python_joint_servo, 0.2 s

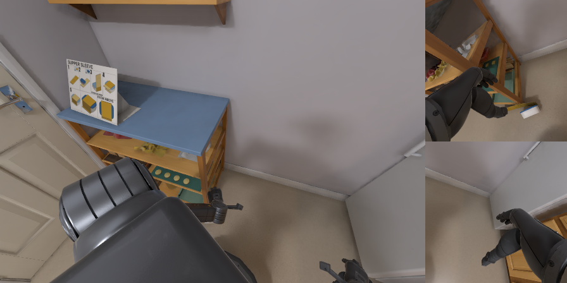R joints 14 33 -48 80 -6 -42 61, 442 -246 609, 6 -6 -100, 100 -6 7, 96, tips 15 -12 123, 21 106 124, 4 106 125, -13 107 122, -28 104 102. L joints -3 24 -38 77 -32 -65 109, 319 317 547, 8 11 -99, -60 -79 -14, 68, tips 15 -6 125, 21 -88 125, 4 -89 125, -13 -89 122, -28 -91 109. Torso joints 319. Base. Head 47 45. Camera 57 59 1412, 47 52 -72, 73 -68 -2
right.servo_j([0.251, 0.578, -0.841, 1.404, -0.099, -0.740, 1.068])
right.gripper.move(0.096)
right.move_thumb(0.015, -0.012, 0.123)
right.move_index(0.021, 0.106, 0.124)
right.move_middle(0.004, 0.106, 0.125)
right.move_ring(-0.013, 0.107, 0.122)
right.move_little(-0.028, 0.104, 0.102)
left.servo_j([-0.050, 0.424, -0.655, 1.342, -0.556, -1.139, 1.902])
left.gripper.move(0.068)
left.move_thumb(0.015, -0.006, 0.125)
left.move_index(0.021, -0.088, 0.125)
left.move_middle(0.004, -0.089, 0.125)
left.move_ring(-0.013, -0.089, 0.122)
left.move_little(-0.028, -0.091, 0.109)
torso.move(0.319)
base.move(0.000, 0.000, 0.000)
head.move(0.820, 0.784)

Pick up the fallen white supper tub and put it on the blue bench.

right.servo_j([0.201, 0.546, -0.803, 1.388, -0.125, -0.794, 1.182])
left.move_thumb(0.015, -0.005, 0.125)
left.move_little(-0.028, -0.091, 0.108)
head.move(0.817, 0.784)
